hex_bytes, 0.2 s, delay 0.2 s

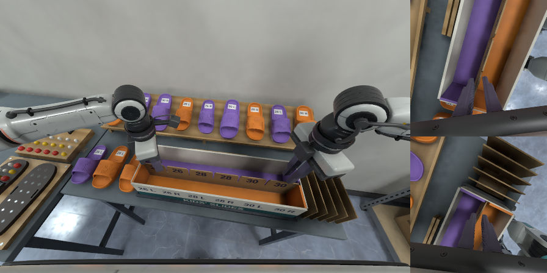R 255 423 199, -1 100 0, 17 0 -99, 14. L -160 458 257, -1 100 0, 30 0 -95, 20. Base. Head 0 50. Camera 554, 0 77 64, 100 0 0

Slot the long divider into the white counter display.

8688277F27FF7FB636E447FF7FE7C9800801638D84800800800800800
